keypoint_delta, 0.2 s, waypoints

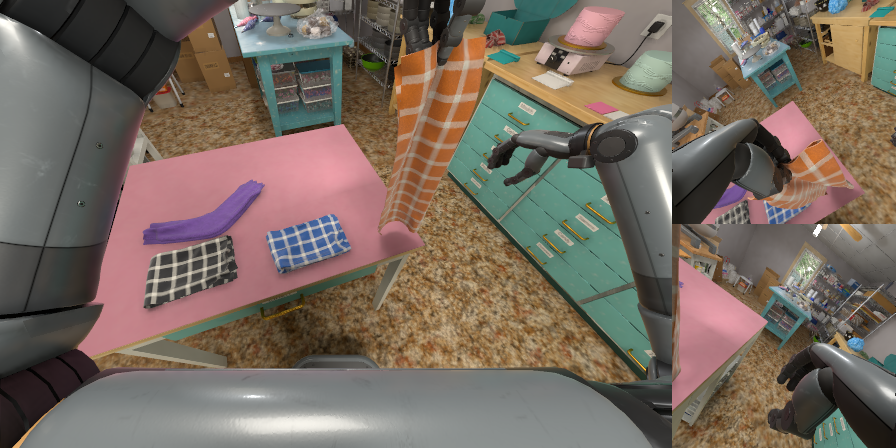R 393 356 410, -9 99 14, -29 -16 94, 35, tips 17 21 123, 26 72 125, 6 73 125, -15 73 121. L 137 104 350, 14 98 -12, 35 -17 -92, 0, tips 16 -45 121, 24 -56 124, 6 -56 124, -13 -51 121. Base. Head 0 54. Camera 696, 0 81 59, 100 0 0

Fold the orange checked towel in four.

R498502506502501494500500503t500501500i500500500r500500500 L498502506500499498500499498t506475486i498520491m500509496r500500500 B491500490 E500499
